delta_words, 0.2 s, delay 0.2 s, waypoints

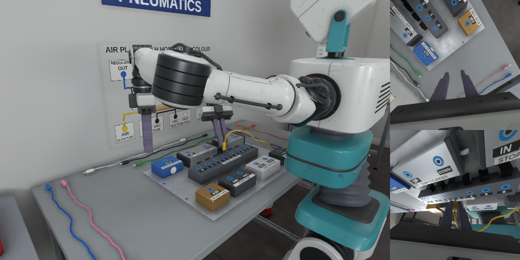R 116 373 899, 16 71 -69, 98 -1 22, 13. L -141 290 682, 0 100 0, 25 0 -97, 36. Base. Camera 462, 0 33 94, 100 -1 0

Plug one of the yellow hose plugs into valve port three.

R down 8 tipaway 0 close 13 L right 0 B499500500
